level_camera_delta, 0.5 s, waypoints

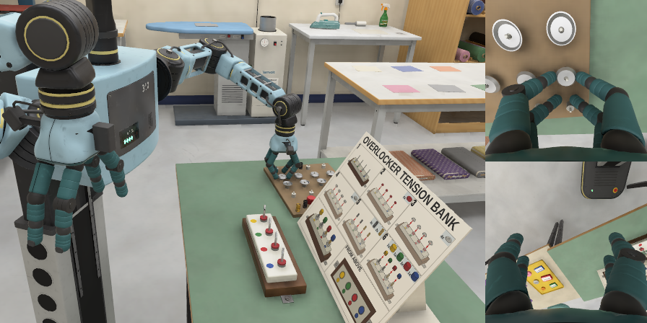R -191 312 482, 0 100 0, 28 0 96, 112, tips 19 -66 131, 19 66 131, -19 66 131, -19 -66 131. L 152 634 1239, 0 100 0, -99 0 -13, 24, tips 19 20 131, 19 -20 131, -19 -14 129, -19 13 129. Base. Camera 660, 2 44 90, 100 -5 0

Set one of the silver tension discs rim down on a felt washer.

R500500500500500500500 L499479495500500501485t500498500i500506498m500496501r500504501 B500500500
